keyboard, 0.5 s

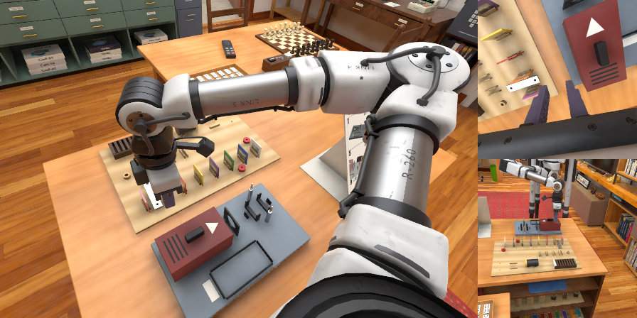R -112 434 273, 0 100 0, 44 0 -90, 27. Base. Camera 578, 7 75 66, 100 -9 0

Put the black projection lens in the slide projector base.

> a2 r17 w44 e12 z40 B 0 0 -0.1
